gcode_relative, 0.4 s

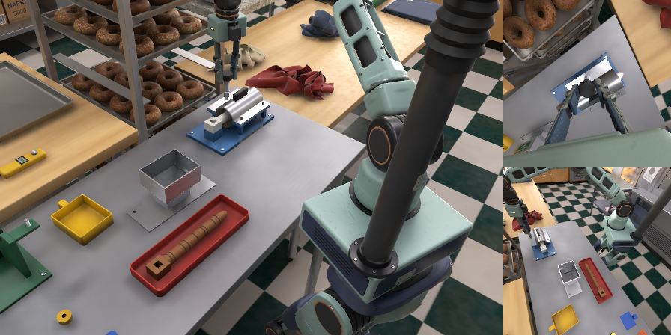R 666 33 155, 0 0 -100, 3 -100 0, 36. Base. Camera -368 606 822, 63 -41 -66, -52 -86 5

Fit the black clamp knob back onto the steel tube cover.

G91 G1 X0.2 Y0.1 Z-7.0 A0.0 B0.0 C0.0 S24.6
